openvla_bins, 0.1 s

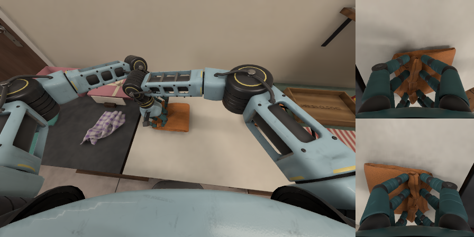R -89 14 553, 19 54 82, -98 9 16, 21, tips 18 -20 131, 19 18 131, -19 18 131, -19 -18 131. L -77 -80 612, 36 53 76, 93 -14 -34, 21, tips 19 20 131, 19 -18 130, -19 -18 130, -19 18 130. Base. Head 0 57. Camera 514, 0 -54 -84

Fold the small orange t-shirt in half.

127 129 129 128 127 129 69 128 130 128 128 128 128 128 126 128 128 128 128 128 128 129 129 125 130 68 128 126 129 128 128 128 128 129 128 128 128 128 128 128 128 128 128
